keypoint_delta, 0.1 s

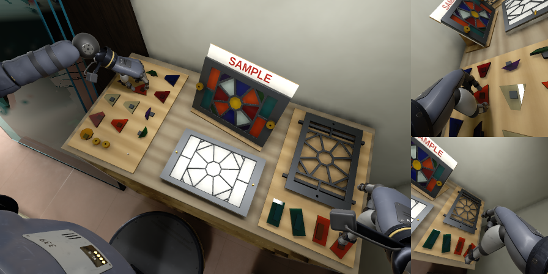R 278 459 47, 0 100 0, 54 0 84, 72, tips 15 -12 123, 15 106 124, 6 44 74, -10 40 66, -21 39 60. L -267 674 522, 0 100 0, -100 0 -7, 20, tips 15 -21 124, 16 -69 125, 6 -44 69, -9 -40 61, -21 -40 55. Base. Camera 708, -2 91 42, 100 3 0

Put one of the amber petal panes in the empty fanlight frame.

R500500500502500504497500497t500500500i500500500m500500500r500500500l500500500 L500499500515500501485500499t501489498i501512497m500500498r500500498l501500500 B500500500
